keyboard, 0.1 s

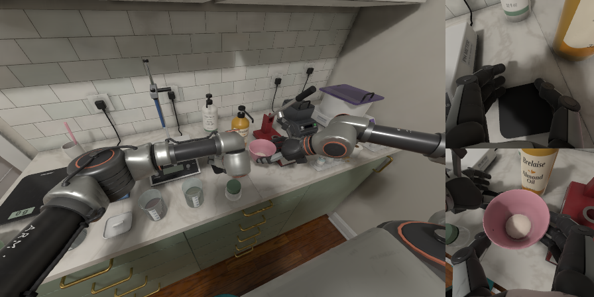R 180 405 433, -55 66 51, 68 0 74, 86, tips 0 -56 145, 23 52 146, 0 48 147, -23 43 147. L -13 480 489, -25 61 75, 96 23 13, 51, tips 0 36 145, 23 -33 147, 0 -33 147, -23 -33 146. Camera 504, 0 66 75, 100 0 0

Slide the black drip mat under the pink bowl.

R> x15 L> thumb 0 0 -1
